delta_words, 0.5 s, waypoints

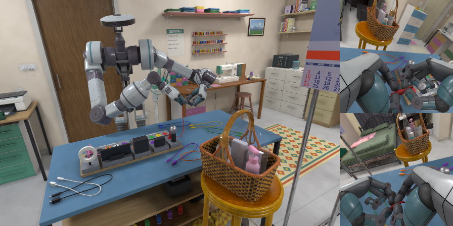R 86 370 1176, 67 67 32, 24 21 -95, 0, tips 24 48 133, 28 69 136, 9 55 79. L 102 384 1180, -79 60 -8, -26 -22 94, 0, tips 24 -42 133, 27 -69 136, 9 -56 79. Base. Camera 576, -2 35 94, 100 4 0

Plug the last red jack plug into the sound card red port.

R near 1 tipaway 0 open 1t501504498i501495498m500500501 L right 0 tipaway 0 open 11t500506500i499491500m500502511 B500500500
